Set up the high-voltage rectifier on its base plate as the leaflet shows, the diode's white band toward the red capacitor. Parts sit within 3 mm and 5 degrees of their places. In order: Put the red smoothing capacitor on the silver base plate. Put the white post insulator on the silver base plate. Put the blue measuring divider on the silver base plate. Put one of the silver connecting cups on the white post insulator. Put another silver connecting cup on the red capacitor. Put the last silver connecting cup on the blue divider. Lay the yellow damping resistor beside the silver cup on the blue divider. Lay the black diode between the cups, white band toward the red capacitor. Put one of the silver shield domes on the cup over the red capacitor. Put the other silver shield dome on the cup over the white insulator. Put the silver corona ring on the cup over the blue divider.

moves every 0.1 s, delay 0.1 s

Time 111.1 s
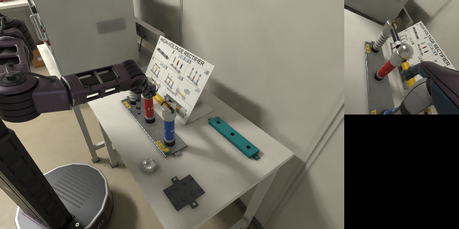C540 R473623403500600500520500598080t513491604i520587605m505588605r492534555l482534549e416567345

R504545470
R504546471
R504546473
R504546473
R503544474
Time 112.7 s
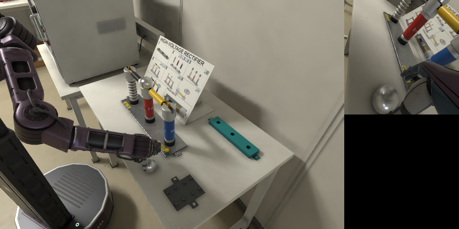C540 R477664379500600500519500598070t513498605i520580606m505582605r492534555l482533550e416591351

R500522502t500508499i500492499m500488500
R499516501t500510499i500491499m500488500
R499508501t500506500i500495500m500495500
R499504501t500502500i500499500m500500499
Rt500507500i500498500m500498499
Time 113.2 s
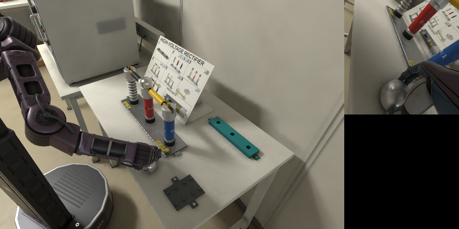C540 R476671379500600500519500598049t513508604i520570605m505569605r492534555l482533550e417595354

Rt501512499i499495500m500495499r500500497l500500498
Rt501514499i499494500m500494500
Rl501500498
Ri499494499m500493499r500500498l501501498
Rr500500498
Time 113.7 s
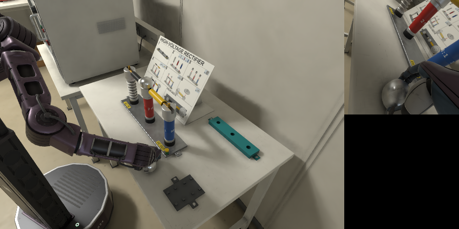C540 R477672379500600500519500598047t513509604i520569605m505568605r492534551l483533547e417596354

R499495503r500500498l500500498
R499488504
R497478511m500494499r500500498l500500498
R494471521
R491464531
R489459537r500501498l500501499
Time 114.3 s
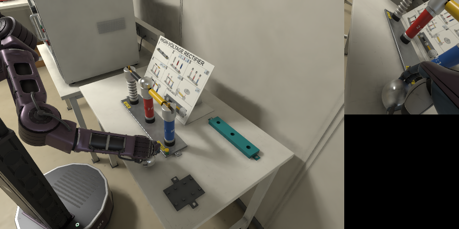C540 R475663385500600499519501598047t513509604i520569605m505568605r492534549l482533544e415588349

R487456538501500500500
R486456537
R486455536
R486454536
R486454536t500513499r499501499l500501499
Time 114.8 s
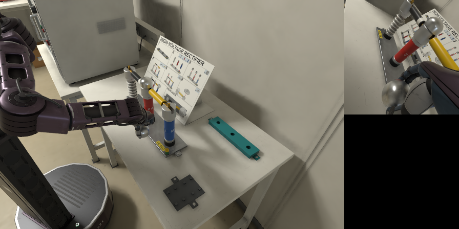C540 R469641403501600500520500598047t513509604i520569605m505568605r492535548l482534544e416572345

R486454537
R485455537e508484503
R484456538
R484459540
R484463543
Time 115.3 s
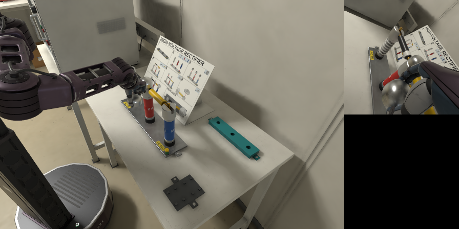C540 R462618421501600500519500598047t513509604i520569605m505569605r491536547l482535543e420562347

R484468548
R485476551
R485484555e538500533
R487493557500501500500e540503539
R488501558
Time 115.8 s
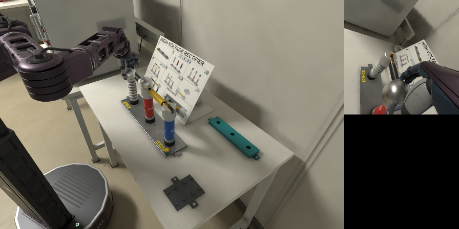C540 R454606446500600500519500598047t513509604i520569605m505569605r491536547l482535543e438560361

R489508558
R490512556
R492514552
R493513543
R495509529
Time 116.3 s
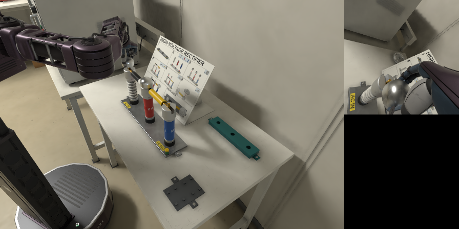C540 R450612475500600499520501598047t513509605i520569605m505569605r491536547l482535543e453562386

R497505516
hold
R499500501
hold
hold
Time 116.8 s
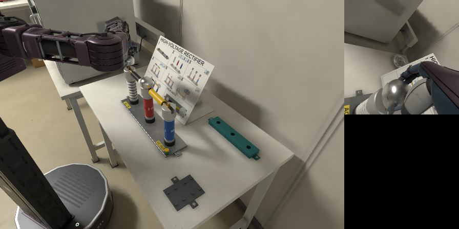C540 R449613479500600500520500598047t513509605i520569605m505569605r491536547l482535543e454563390

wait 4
R499506499
R499512499
R499515499
R498513500
R498508500
